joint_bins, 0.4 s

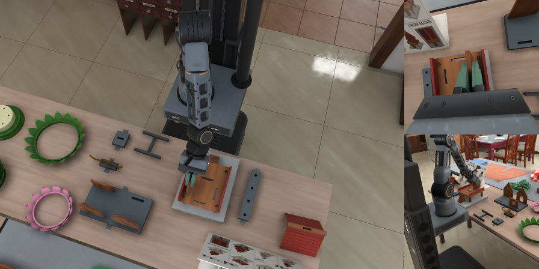R joints -22 9 139 59 -15 137, 457 117 881, 67 3 -75, 4 -100 0, 7. Torso joints 421. Base. Camera 824 280 2065, -42 -14 -90, -31 95 0

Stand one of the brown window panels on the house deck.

129 136 129 103 124 153 0 128 128 128 128
